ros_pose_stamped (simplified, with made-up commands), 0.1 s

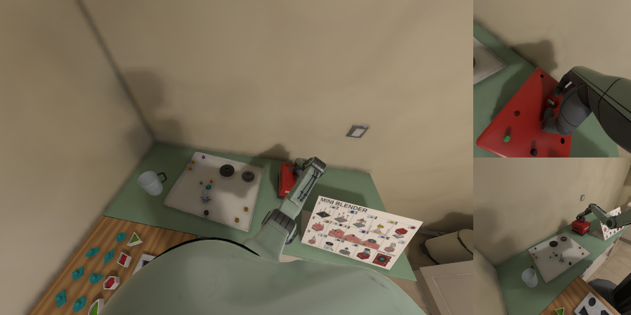R 412 -627 148, -3 0 -100, 77 -64 -2, 19, tips 23 29 129, 23 82 130, 8 54 75, -13 51 67. Base. Head -29 49. Camera 98 -38 953, 57 -31 -76, -48 -88 0
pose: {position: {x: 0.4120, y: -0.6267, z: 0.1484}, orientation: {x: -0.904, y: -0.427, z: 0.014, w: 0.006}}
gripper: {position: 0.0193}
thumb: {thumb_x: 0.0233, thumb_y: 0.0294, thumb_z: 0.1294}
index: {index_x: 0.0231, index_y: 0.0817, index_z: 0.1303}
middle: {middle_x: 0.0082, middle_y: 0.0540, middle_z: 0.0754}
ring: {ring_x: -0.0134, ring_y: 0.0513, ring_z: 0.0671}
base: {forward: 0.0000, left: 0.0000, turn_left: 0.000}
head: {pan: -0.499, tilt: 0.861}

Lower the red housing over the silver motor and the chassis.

pose: {position: {x: 0.4121, y: -0.6270, z: 0.1472}, orientation: {x: -0.904, y: -0.427, z: 0.015, w: 0.005}}
gripper: {position: 0.0043}
thumb: {thumb_x: 0.0253, thumb_y: 0.0580, thumb_z: 0.1163}
index: {index_x: 0.0285, index_y: 0.0538, index_z: 0.1149}
middle: {middle_x: 0.0083, middle_y: 0.0532, middle_z: 0.0761}
ring: {ring_x: -0.0133, ring_y: 0.0505, ring_z: 0.0676}
